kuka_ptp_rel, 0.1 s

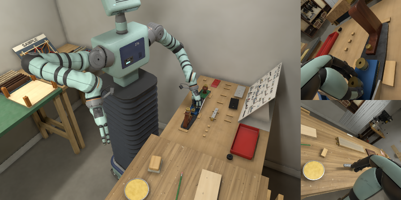R joints 30 114 -28 118 -122 73 -137, 398 -467 419, 0 1 -100, 87 -50 0, 81, tips 13 -10 103, 18 89 104, 3 90 105. L joints -2 52 -33 110 40 -49 37, 346 276 42, 0 0 -100, -94 34 0, 22, tips 14 -21 105, 20 -54 105, 5 -56 105. Torso joints 431. Base. Camera 972 -768 1081, -55 54 -63, 72 69 -5

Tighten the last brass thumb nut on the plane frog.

R: PTP_REL {A1 -0.01, A2 -0.14, A3 0.02, A4 -0.13, A5 -0.07, A6 0.07, A7 -0.11}
L: PTP_REL {A1 -2.07, A2 -6.73, A3 3.45, A4 1.03, A5 -5.72, A6 -8.49, A7 9.15}
L: GRIP(25.5)
L: SET_thumb({thumb_x 0.4, thumb_y 1.0, thumb_z 0.0})
L: SET_index({index_x -0.1, index_y -1.7, index_z 0.1})
